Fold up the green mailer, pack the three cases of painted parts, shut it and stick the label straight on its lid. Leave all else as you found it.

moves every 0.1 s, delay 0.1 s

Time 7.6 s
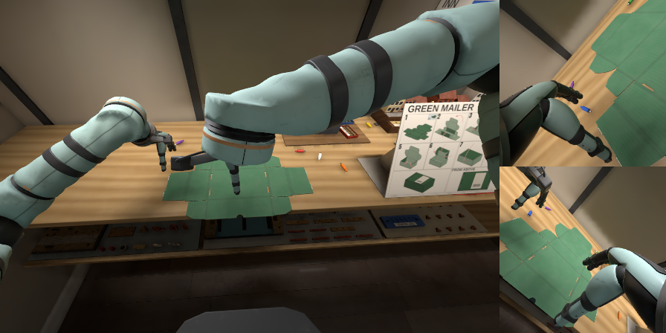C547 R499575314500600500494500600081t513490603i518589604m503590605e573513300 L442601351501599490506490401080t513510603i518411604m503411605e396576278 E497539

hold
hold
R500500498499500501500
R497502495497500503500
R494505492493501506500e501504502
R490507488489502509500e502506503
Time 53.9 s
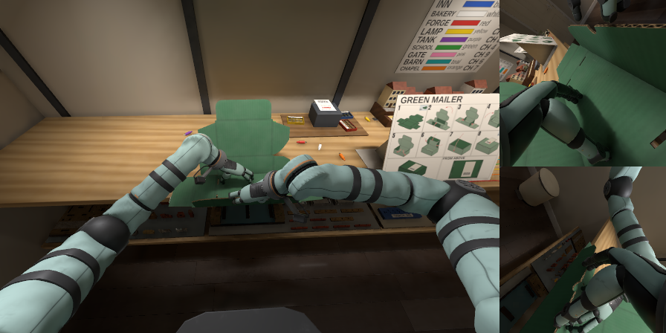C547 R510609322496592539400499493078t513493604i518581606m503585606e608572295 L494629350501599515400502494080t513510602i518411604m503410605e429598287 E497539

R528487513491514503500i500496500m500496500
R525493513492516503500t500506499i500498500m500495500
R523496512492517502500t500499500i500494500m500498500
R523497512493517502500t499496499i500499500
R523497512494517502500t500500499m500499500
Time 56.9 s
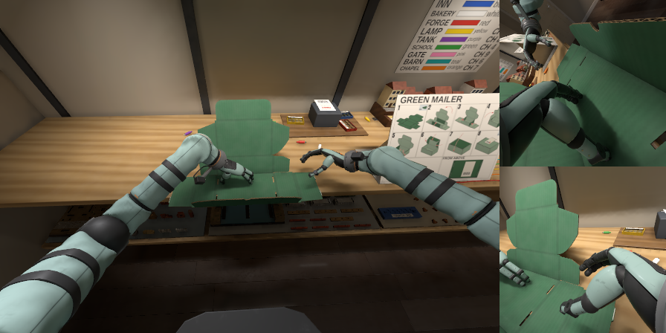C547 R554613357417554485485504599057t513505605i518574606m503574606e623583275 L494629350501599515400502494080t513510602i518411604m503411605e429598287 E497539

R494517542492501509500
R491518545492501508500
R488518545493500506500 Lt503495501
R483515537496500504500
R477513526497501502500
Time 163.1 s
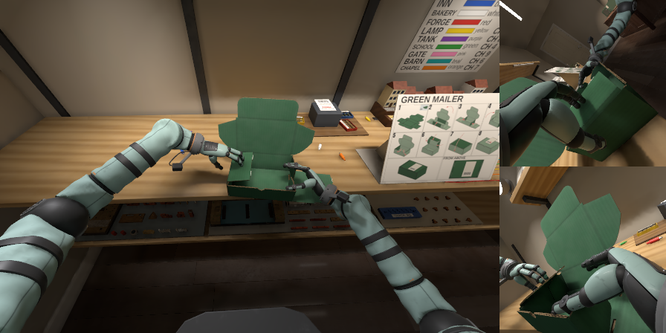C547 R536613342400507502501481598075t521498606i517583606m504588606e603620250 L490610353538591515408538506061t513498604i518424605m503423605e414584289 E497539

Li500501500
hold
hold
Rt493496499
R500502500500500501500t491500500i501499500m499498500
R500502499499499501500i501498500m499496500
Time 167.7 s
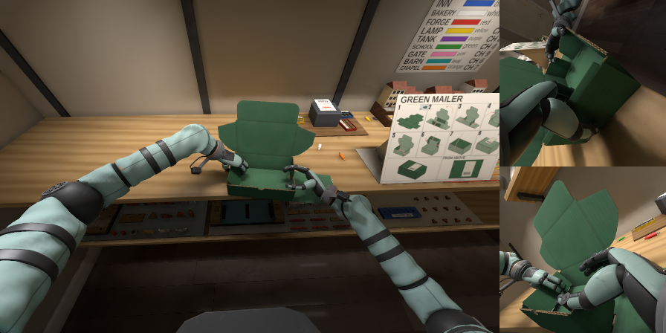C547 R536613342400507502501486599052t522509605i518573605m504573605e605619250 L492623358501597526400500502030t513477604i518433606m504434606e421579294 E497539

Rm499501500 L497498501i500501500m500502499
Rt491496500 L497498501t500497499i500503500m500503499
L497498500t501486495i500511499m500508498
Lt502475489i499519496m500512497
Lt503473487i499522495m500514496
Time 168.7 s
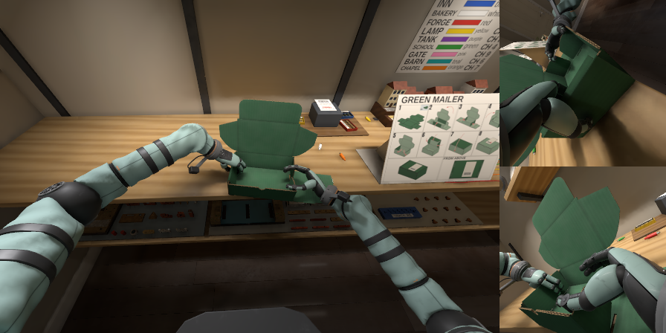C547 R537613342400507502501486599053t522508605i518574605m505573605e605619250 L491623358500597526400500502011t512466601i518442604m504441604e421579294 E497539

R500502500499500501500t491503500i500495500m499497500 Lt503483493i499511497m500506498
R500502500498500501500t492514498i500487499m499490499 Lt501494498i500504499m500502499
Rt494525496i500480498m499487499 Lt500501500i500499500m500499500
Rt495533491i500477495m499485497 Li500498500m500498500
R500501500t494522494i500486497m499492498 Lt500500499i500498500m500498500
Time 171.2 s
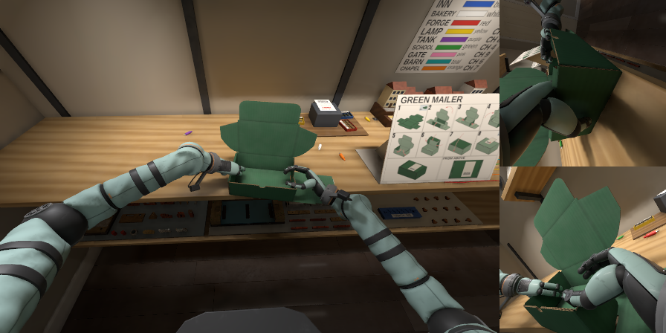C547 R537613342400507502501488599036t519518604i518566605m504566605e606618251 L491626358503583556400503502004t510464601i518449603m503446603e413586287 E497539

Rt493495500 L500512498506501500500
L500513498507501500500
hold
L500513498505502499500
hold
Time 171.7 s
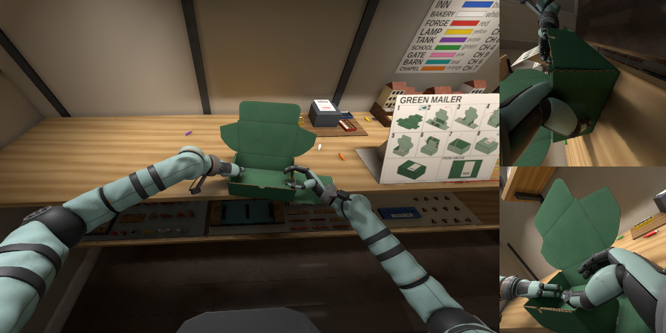C547 R536614343400507502501488599037t520516604i518566605m504566605e606618251 L491626358502580560400502501004t510465602i518449603m503447603e412588287 E497539

hold
R497502500
R494502500
R492502501
R492502501
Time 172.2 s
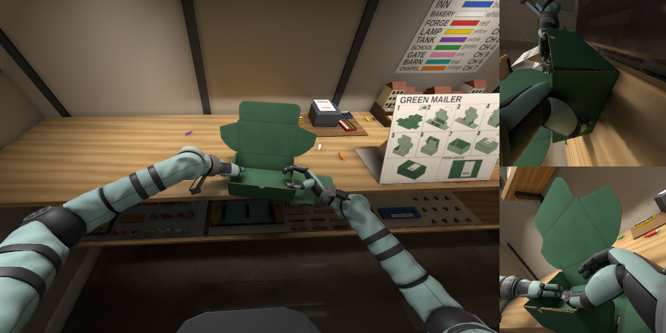C547 R535613343400507502501488599038t520516604i518567605m504566605e605618252 L491626358503580560400503501004t509465602i518449603m503447603e412588287 E497539

R494501500
R496498500 Lt505483492i499508497m500503499
R498492500 L499509499t502494498i500503499m500501500
R500486500501500500500t494499500 L499506499t500501500i500499500m500499500
R503486501504498494500t496499500 L499502499504502500500i500499500m500499500
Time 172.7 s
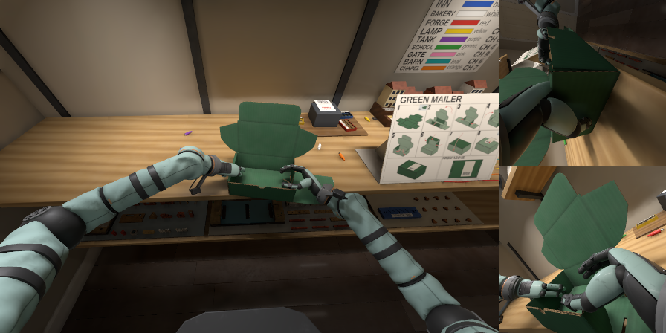C547 R533612343400507502501488599041t515513604i518567605m504567605e606617252 L491626358503580560400503501005t509465602i518449603m503447603e412588286 E497539

R507490500507496487500t499499500 L499498499502501500500t500499500i500501500m500500499
R508493499508495484500 L499492499498501500500t500499500i500500499m500499500
R508493499508495483500 L499486500493501500500t500503500i500497500m500496500
R508494499508495483500 L499480501488500501500t501517501i500486501m500489501
R508494499508495483500 L500476501485500502500t502513501i500490502m500495501
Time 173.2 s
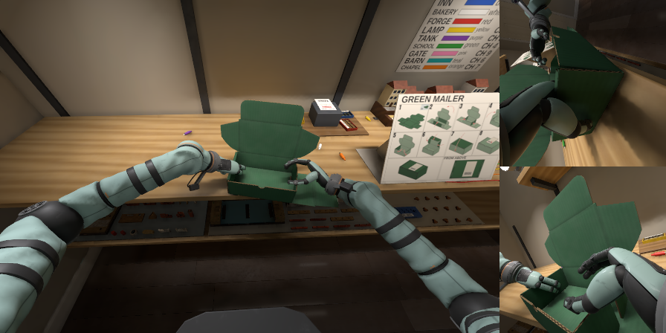C547 R537608342404529497490478597042t512512604i518567605m504567605e615608256 L491623357503584555400502502009t509468603i518447603m503445603e412584287 E497539

R508494499507495484500 L501473501483500502500t502514501i500489501m500492501
R508494499507495484500e514477510 L502471501483501502500t502506501i500496501m500496501
R508495499508496483500 L509472501485502502500t502509501i500492501m500491501
R508494499508496483500 L518476501487502501500t501512501i500488501m500487501
R507494499507495484500 L527485500490503500500t501516500i500484500m500483500
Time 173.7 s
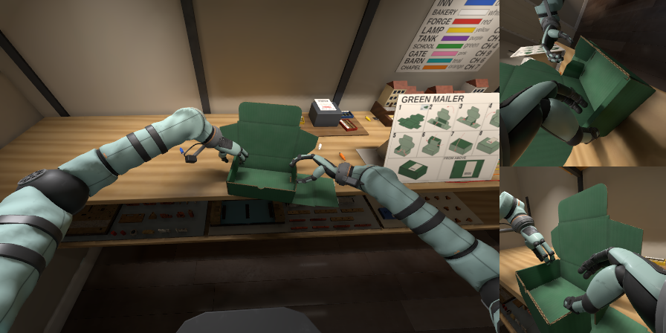C547 R542607342419558496474469592042t512512604i518567605m504567605e623596261 L493609357500596527400500503038t512484604i518433605m503434605e419570296 E497539

R507495499507495484500 L533494499493504500500t500518500i500486500m500482500
R507495499508495483500 L532504499496504500500m500489500
R507495498508495483500 L527513499497504499500m500496500
R507495497507496483500 L518522499i500501500m500501500
R507496496507496483500t501497500i500503500m499503500 L509528498i500501500
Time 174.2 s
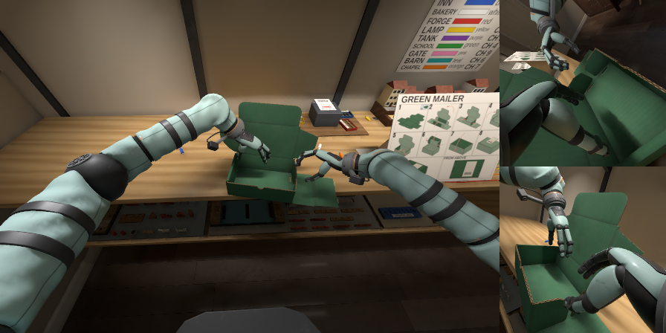C547 R548605342444583501454468583042t512512604i518567605m504567605e628583265 L510610357502599514401501511078t512506605i518415606m503414605e440569301 E497539

R510499493507498483500t501492500i500509500m499509500 L503532498
R512501490507500483500t500486500i500514500m500514500 L500532498
R516506485507502483500 L499519498
R519509481507504484500t500492500i500507500m500507500
R520510479506505483500 L499499499
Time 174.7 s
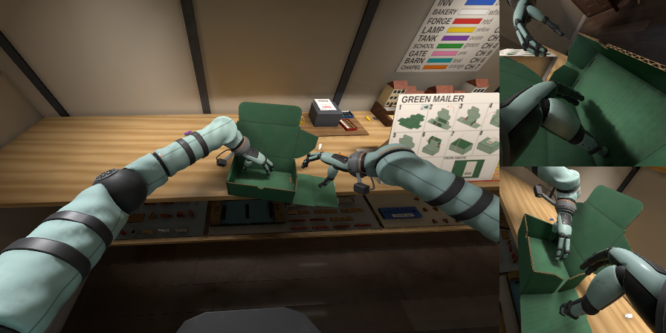C547 R556608337472595513444473579068t512499604i518580605m504580605e633575259 L512624357503599514401501511077t512506605i518416606m503415605e443576299 E497539

R519511479506505483500 L499499499500501500500
R517511481507503484500
R516509484507500484500
R513507487507496485500
R510505489507493487500
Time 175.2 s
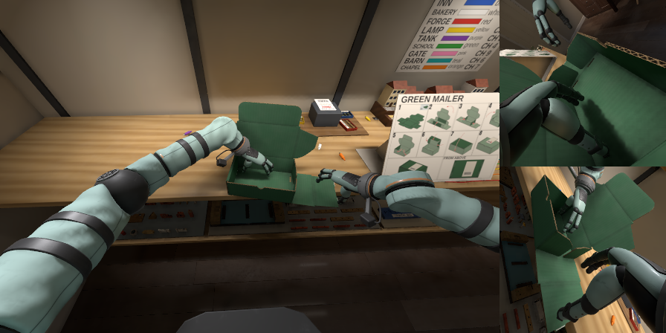C547 R568614328503596527441480578071t513497604i518581605m503581605e637571251 L511624358503599514401501512077t512506605i518416606m503415605e443576300 E497539

R508504490507490488500
R507504492507488487500
R507504493507488487500
R506504492507488488500
R506503492508488488500
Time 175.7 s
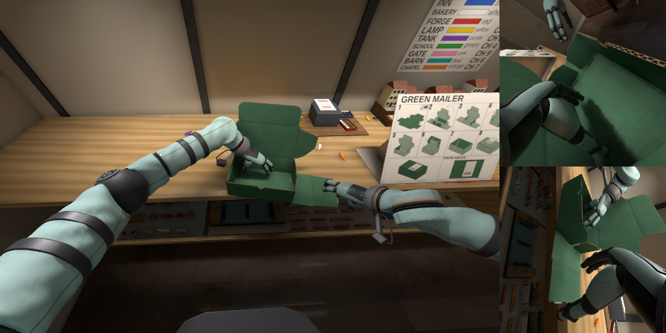C547 R572616325516590541424485563071t513497604i518581605m503581605e639567247 L511624358503599514401501512077t512506605i518416606m503415605e443576300 E497539

R507503493508488488500
R507503493507488488500 L499498498
R507504492507488488500
R507504492507488488500
R507504492507488488500
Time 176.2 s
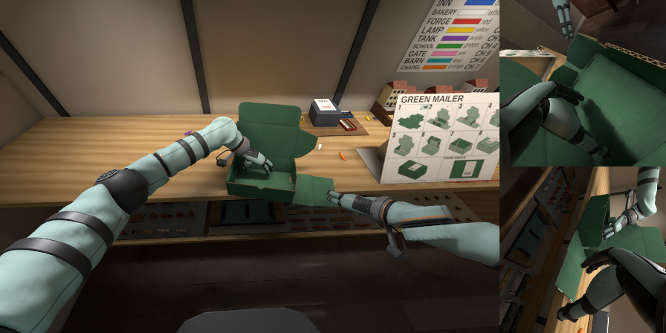C547 R577619322524576560408498540071t513497604i518581605m503581605e640560242 L511624358503599514401501512077t512506605i518416606m503415605e443576300 E497539

R507504492507487487500
R507503493507488488500
R504501495504493493500
hold
hold
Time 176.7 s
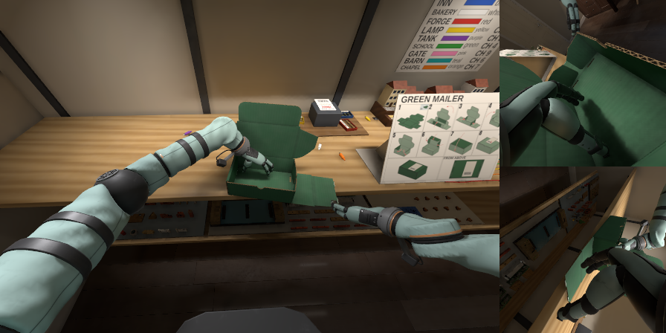C547 R580621320524565572403511523071t513497604i518581605m503581605e641556239 L511624358503599514401501512077t512506605i518416606m503415605e443576300 E497539

hold
hold
hold
L498498499
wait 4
Rt500498500i500502500m500502500
Rt500495500i500505500m500505501
Rt500493499i500507499m500507500
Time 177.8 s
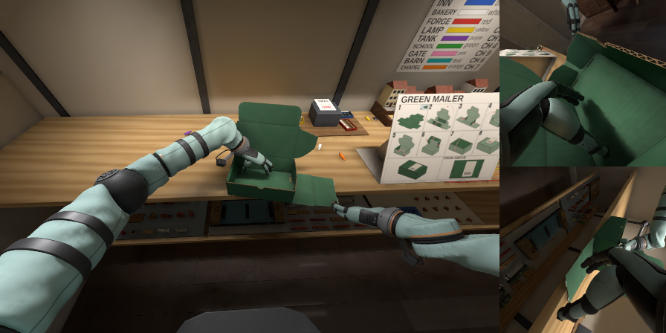C547 R580621320524565572403511523072t513497604i518582605m503581605e641556239 L511624358503599514401501512077t512506605i518416606m503415605e443576300 E497539

Rm500507500
Rt500497499i500503499
hold
hold
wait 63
R500507495504498495500t500509501i500491501m500495500 L497504499500501500500
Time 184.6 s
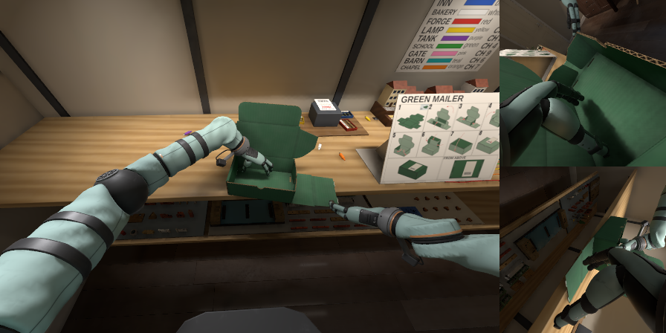C547 R580621319524565572403511523081t513490603i518589604m503589605e641556239 L511624358503599514401501512077t512506605i518416606m503415605e443576300 E497539

R500516492507495490500t500510501m500490500 L496510498500503500500
R500520491507494488500i500492501m500489500 L497513498
R500520490507494488500t500505500i500496500m500495500 L498513499
R499520490507494488500t500503500i500497500 L499508499m500501500
R499519492507495488500t500501500i500498500m500499500 Lt501499500
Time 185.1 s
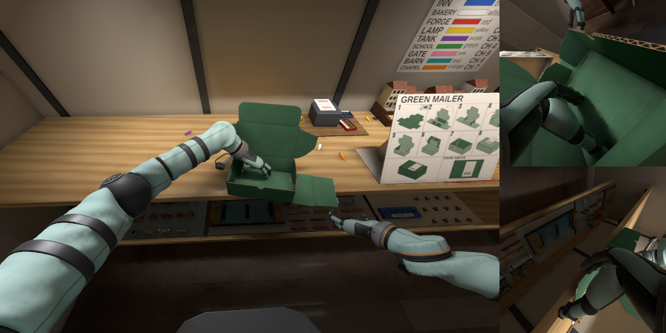C547 R581630316528551581405527516066t513500604i518579605m503579605e640570235 L511628358504599514401502514078t511506604i517416606m503415605e445578300 E497539

R500511496504497493500m500498500 L499508500m501501500
R500503499
Lt503498500
hold
Lt503498501i501500499
Lt503497501
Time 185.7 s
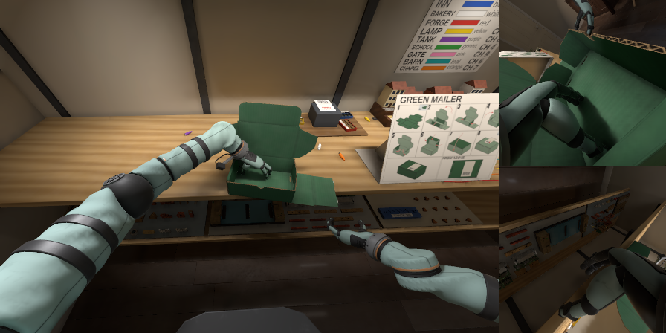C547 R581634315529544585407534514065t513501604i518578605m503578605e640574234 L511628359504599514401502514078t511507604i517416606m503416605e445578300 E497539

R499498502 Lt504497501
L498508500t504496501
R499499501 Li501500501
Li501500501
Lt504495502m500501501
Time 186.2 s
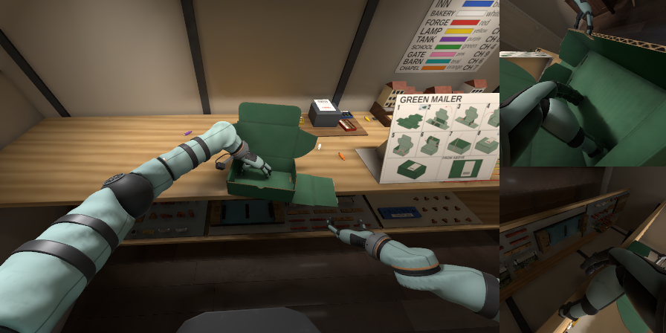C547 R581634316529544585407534514065t513501604i518578605m503578605e639574234 L511628359504599514401502515079t512507604i518416605m504416605e445578300 E497539

hold
R501498507
R503497518501499499500 Lt504496501
R504497526503499499500
R504497527 Li501501500
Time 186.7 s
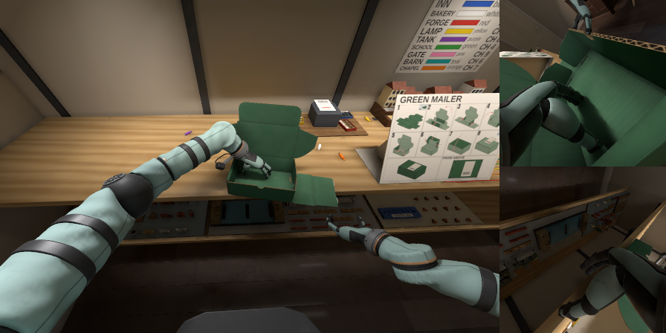C547 R582634321528543586407534514065t513501604i518578605m503578605e639575238 L511628359504599514401502515078t512506605i518416605m504415605e445578300 E497539

R502492521501500500500 Lt505495501
R500483512
R498477505 Lm499501500
R497475503
R497475504
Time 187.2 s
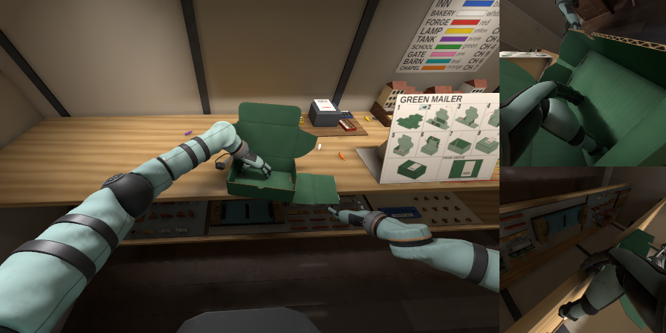C547 R583628328528542586407534514065t513501604i518578605m503578605e639570243 L511628359504599514401502515078t512507604i518416605m504416605e445578300 E497539

R497475504 Lt505494501m499502501
R494474505500500502500t500498500i500502500m500503500 Li501501501
R489473505499501505500
R484473504497501507500i500502500
R483473504497501507500m499502500
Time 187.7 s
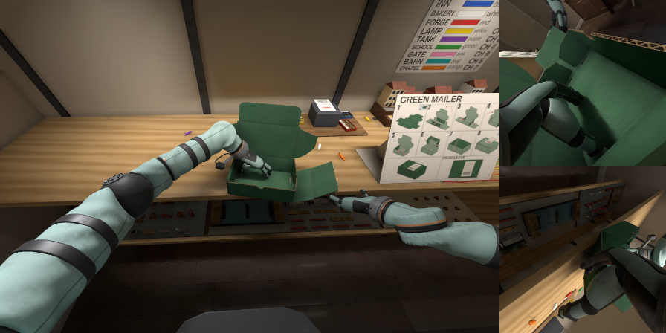C547 R579613331527544586406530514068t513499604i518579605m504580605e640558248 L510628359504599514401501515078t512506604i518416606m503415605e445578300 E497539

R482475505495501509500t500496500i500505500m499505500 Lt505493502i501501500
R480480505493502512500t500495500i500505500m499507500
R478484505492502514500
R477485505491501515500m499504500
R482488504493501511500 Li501502500
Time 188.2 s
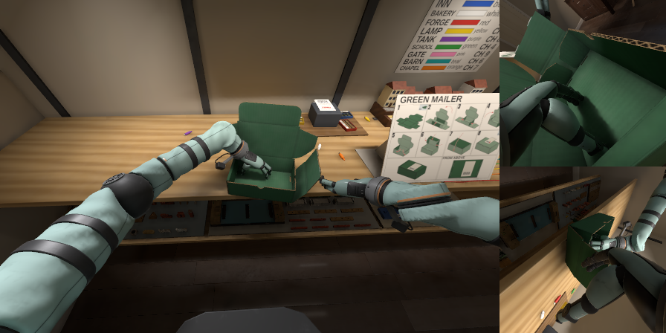C547 R569603332520557580402514515079t513494604i518585605m504586605e639555253 L511628359504599514401502515078t512506604i518416605m503416605e445578300 E497539

R491494502496501505500
Lt505492501m499502500
Rm500499499
Lt505492502
hold
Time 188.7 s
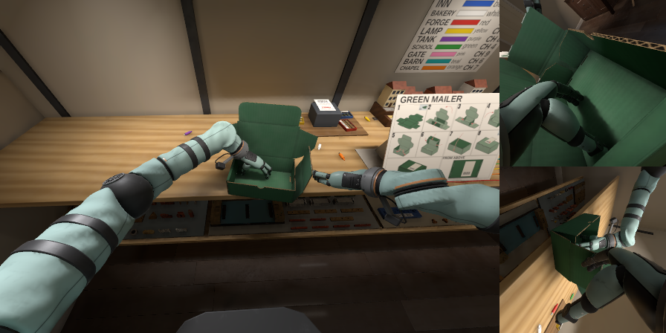C547 R564601333515564575401505515080t512494604i518585605m503587605e638555255 L510628359503599514401501515078t512507604i518415605m503416605e445578300 E497539

Rm500499500 Lt505491502
R499500500
Li501503501m500502501
hold
Lt506491502
Rm501500500 Lm501502501
R497499500500500501500t500498500i500502500m501502501
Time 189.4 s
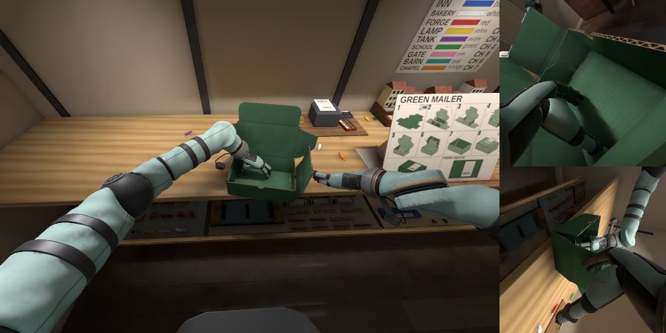C547 R564601333515564575401505515079t512494604i518585605m503585605e638555255 L511628359503599514401501515078t513506604i518415605m503416605e445578300 E497539

R488499502496499506500m501503501
R478500504493499512500 Li500504502
R473500505491499515500m500502500
R473500505490499515500t500505500i500497500m500500499
R478502506489498513500i500496500m500497499
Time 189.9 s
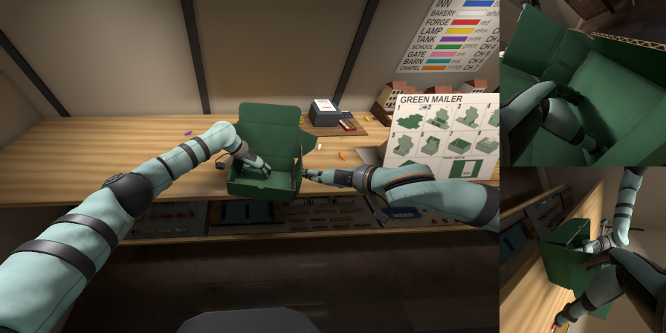C547 R555601334502574567402489514081t512492604i518587605m504587606e635562262 L511628359503599514401501515077t513506604i518416606m503416605e445578300 E497539

R483504509488497512500t500504500i500496500 Lt502494501i499500500m500501500
R486505511487496511500i500501500m499500500 Lt500491502i499502501m500502500
R486506511487496510500i500502499m500497500 Lt500487502i499505501m500504500
R485506511487497510500i500504499 Li500505501
R486506511487497510500t500504500i500501499m500497500 Lt501488502
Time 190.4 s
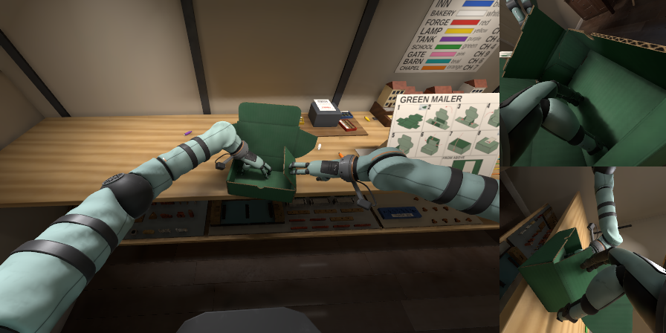C547 R545605339481586548405472513072t513497604i518579606m504584605e631564271 L510628359503599514401501515077t512506604i517416606m503417605e445578300 E497539

R489508514488496508500t500506500i500497499m500495500 Lt501489502i500504501
R491511517489496505500i500496500m500495500 Lt501491502m501502501
R492513518489496504500m500495500 Lt501493502i500503501m501501501
R493512517490496504500 Lt501494501i500502500
R495507511494498502500 Lt501493501
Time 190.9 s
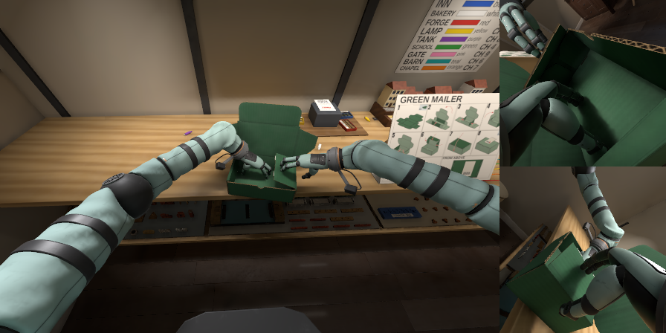C547 R540610345468591528408463513063t513502604i518577605m504578605e624573279 L511628359503599514401501514076t512506605i517416606m503417605e445578300 E497539

Lt501489502i500504501m500502501
Lt501487502i500504501m500502500
Lt501489502i500503501
Lt501490502i500502501
R500504504499500498500t500504500i500495500m500495500 Lt501491501i501501500m501501500
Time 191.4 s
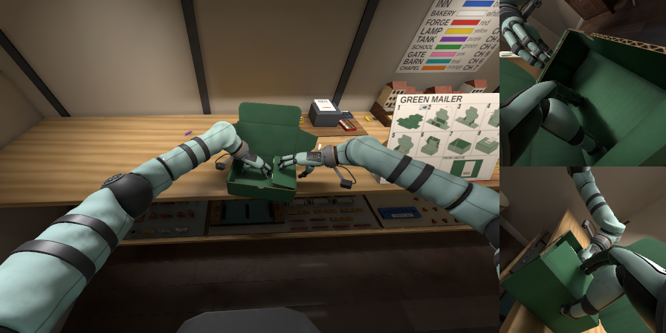C547 R539612347466591522408462514062t513502604i517577605m504577605e621575281 L511628358503599514401501514076t512506604i517417606m503418605e445578300 E497539

R501512512497500495500t500509500m500497500 Lt501492501
R501515515496500491500t501518499i500489500m500495499 Lt501493501
R500512509498501488500t502528496i500482499m500491499 Lt501494502i501500500m500500501
R498509502501501486500t502530493i500478497m500488498 Lt501495502i500499500
R497508499501501485500t501517497i500487499m500493500 Lt501496501
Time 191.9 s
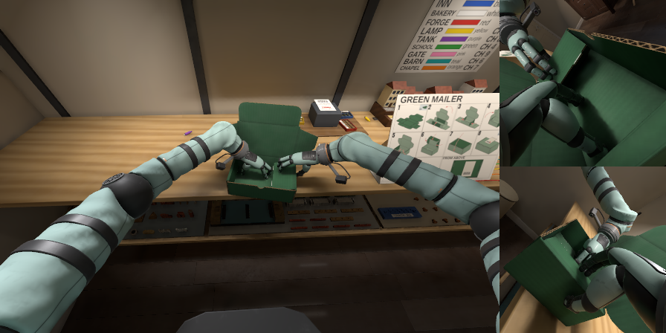C547 R540618352479596519404476515039t514517604i518567605m504569604e617573287 L511628358503599514401501514076t512506604i517418606m503418605e445578300 E497539

R497511499502501485500t501518496i500489498m500494500 Lt501495501
R498516499504500485500t501511498i500497499m500499500 Lt501490501i501503500m501501500
R499516499505501488500t502517495i500494499m500497499 Lt501489502i501503501
R500509500503503494500t503521493i500493498m500496499 Lt501491502
R501502500501503499500t504524491i499488497m500493499 Lt501493502i500502501m500500501
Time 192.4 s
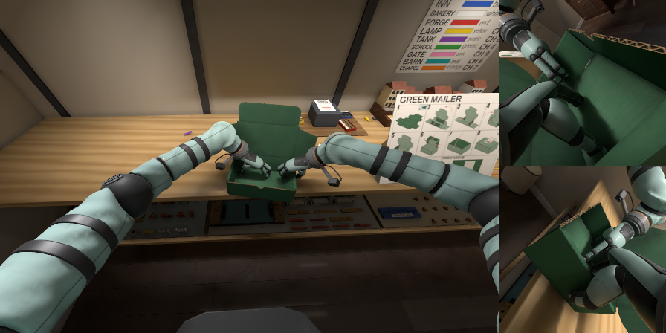C547 R541624351504597526401500517023t512524602i518558604m504562604e615569290 L510628359503599514401501514076t511506604i517416606m503418605e445578300 E497539

R502501501500504500500t504525490i499484495m500491498 Lt501495501i500501500
R502501502i499482495m500491499
R502500502t504524490i499481494m500491498 Lt501492501i501503500
R502500501500501500500t504524490m500491498 Lm501501500
R503500501
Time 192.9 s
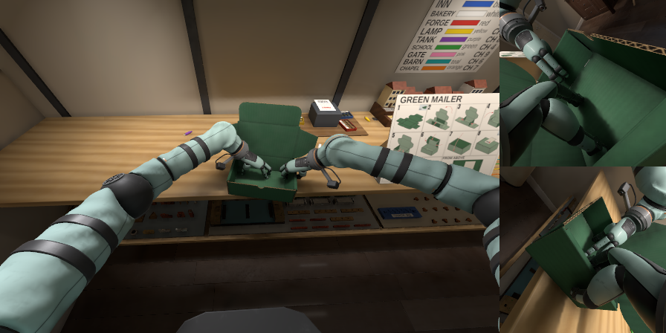C547 R543623352505596526402500521017t512528602i517557604m504558604e616568289 L511628359504599514401501514075t511506604i517418606m503418605e445578300 E497539

R503500501 Lt502493501i501500500m501500500
R502500501t504524489i500482494m500490497 Lt502495502
R501499501 Lt501496501i500499499
Rt503520491i500488496 Lt501496501i500498499m500499500
Ri500487495m500494498 Lt501495501i500499500
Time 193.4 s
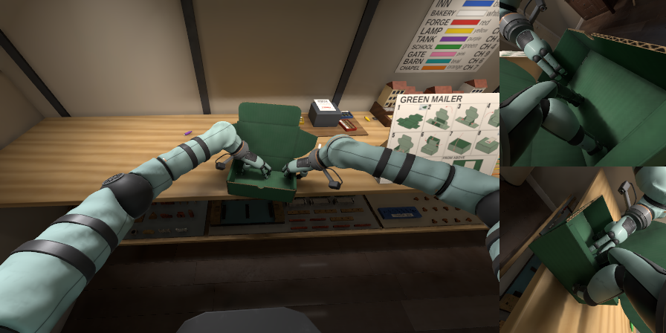C547 R544624351506596526402500522004t513534601i517550603m504552603e616568289 L511628358504599514401502514075t512506604i517418606m503418605e445578300 E497539

Rt503521490i500486495m500493498 Lt501494501
Rt503522490
R499501501502500499500 Lt501496501
R500504500508500498500t503523489i500485494m501492497 Li501500500
R500508499513500498500
R499511499515500498500 Lt502497501
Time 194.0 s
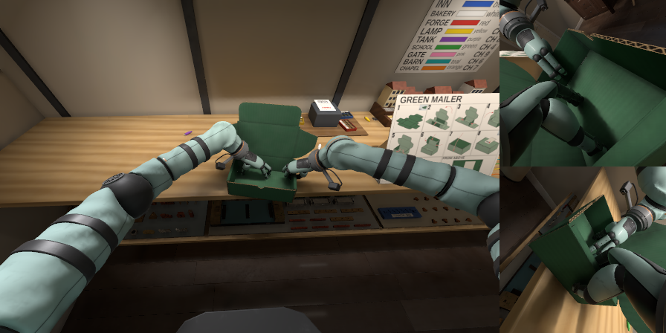C547 R544624352507594534402500522004t513534602i516550603m504551604e618569287 L511628359503599514401501514076t511506604i517417606m503417605e445578300 E497539

R499512499513500498500
R500512500510500498500 Lt502496501
R500512500508500498500 Lt502495501
R500512500507500499500 Lt502494501i501501500
R500512501506500499500
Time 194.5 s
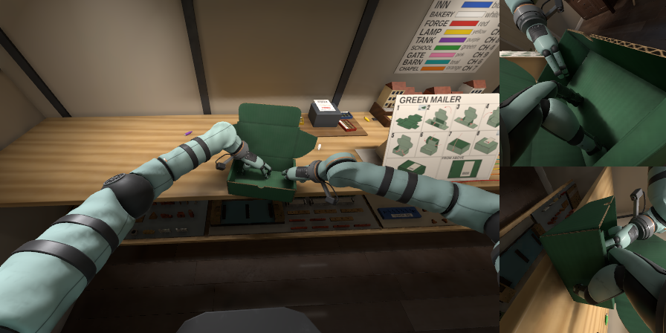C547 R544625352510584553402498521003t510534602i516549603m504551604e620575283 L511629359503599514401501514076t511506604i516417606m503417605e446578301 E497539

R500511501505500499500 Lt502495501m501500501
R500512501504500499500 Li501500500
R500513501505500498500 Lt502496501i501499500
Rt507524488i501485494 Lt502497501
R500513501503499499500 Lm501499500
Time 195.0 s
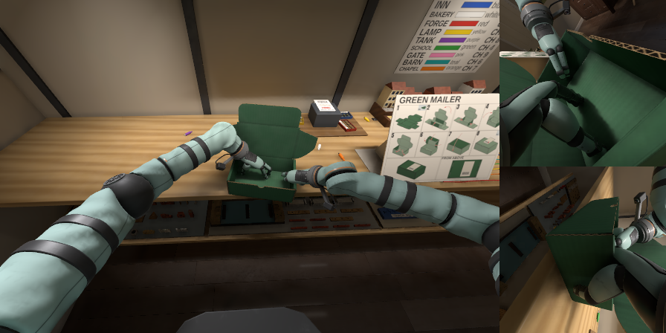C547 R544626352511579560402497522004t509534602i516549603m504550604e621578282 L511629359504599514401501514076t510506604i516417606m503417605e445579301 E497539

hold
Lt502496501m501500500
Lt502495501
Li501501500
hold
Lt502496501i501501500 B503501504
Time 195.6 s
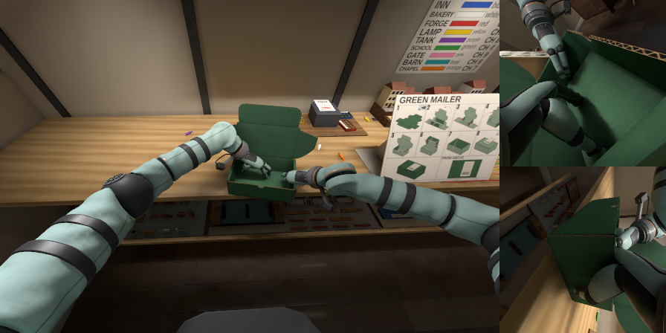C547 R544626352511579560402497522003t509533602i516549603m504550604e621578282 L511629359503599514401501514076t510506604i516416606m503417605e445578301 E497539

Lt502497501i501501500 B514502517
Li501501501 B528505533
Lt501500500i501501500 B539508546
Lm500499500 B543509552
R495511508 Li500501500 B541508548
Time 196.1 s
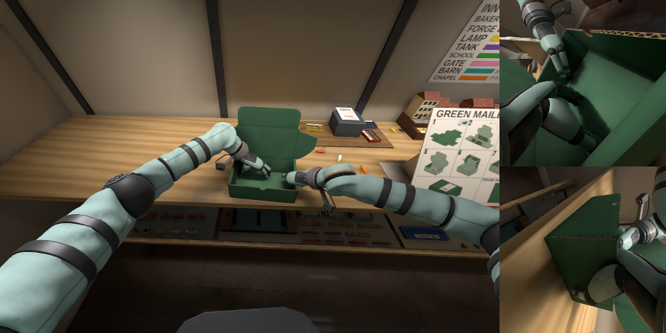C547 R544627352511579561402497522004t509529604i516544602m504547602e619579282 L510629359503599514401501514078t513506604i518414605m504417605e445578301 E497539

Rt507529485m499497499 Lt500498501 B531506536
Lt501497501 B515503518
hold
Rt508529486 Lm500501501
Lt502496501
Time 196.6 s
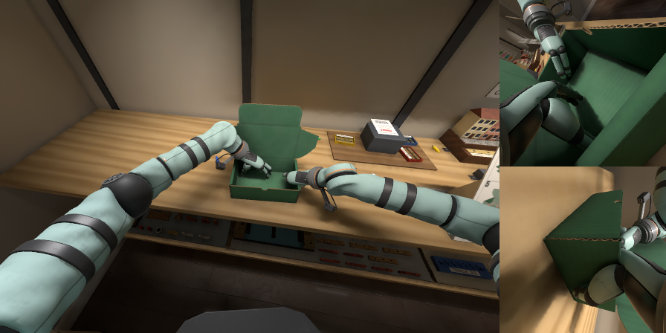C547 R544627351512579560402498522004t508530603i516545603m503547603e621578280 L511628358503599514401501514079t511507604i516414605m502416605e445578300 E497539

Lt502496501
Lt502496501
Lt502497501
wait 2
R500497501500500500500t505518493i501493497m500498499 L501487497500497500500t502493501i501502501m501502500
R500494501t501503499i500499500m500499500 L502473492499495500500t502482502i501509502m501506500
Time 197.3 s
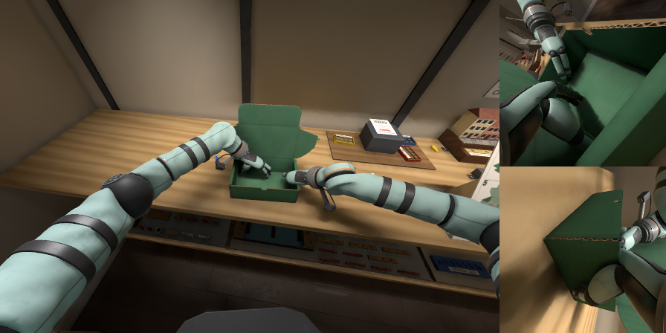C547 R544627352512579560402498522004t508530603i516545603m503547603e620578281 L511629359504599514401502514080t511508604i516415605m503416605e445579300 E497539

R499492500502500500500t500499500i499500500m500500499 L500463490499495500500t502472501i500516503m500510500
R499489497500500500500i499499500m500499500 L496461488500496501500t502466497i500522501m500512500
R499486497496500500500t500499500i500500499m500501500 L487464487499498501500t500506498i500498498m500503500
R499485499493500501500 L478469488t499511498i501496497m500505500
R499483501489500501500t500495499i500506500m500506500 L469478490497500500500t499511500i500497498m500508500
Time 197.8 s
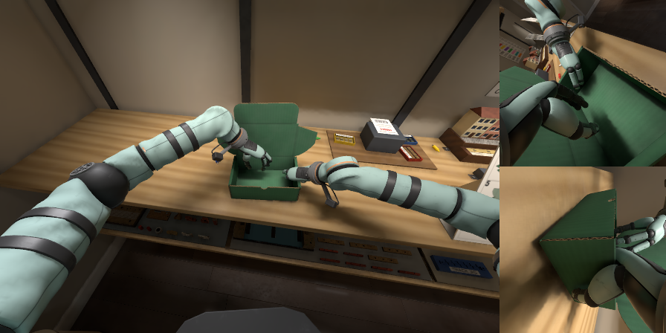C547 R544623351512582556402499522008t508527604i516546603m503549603e621574281 L509611353502599514400501506034t514477605i517433607m503428605e433571300 E497539

R499481502485499501500t502495500i500507501m500505501 L462487491496500500500t499498499i500507499m500512500
R500481501483498502500t503490500i501514502m500510501 L456493491495501501500t500495500i500512500m500505500
R501481499483497502500t503493501i501510502m500507502 L456495490495501501500t500495500i500505500m500505500e471494490
R503482497484495502500t503495501m500506501 L472497493t500496500i500505500
R503482496485494503500i501502501 Lt500496500i500503500
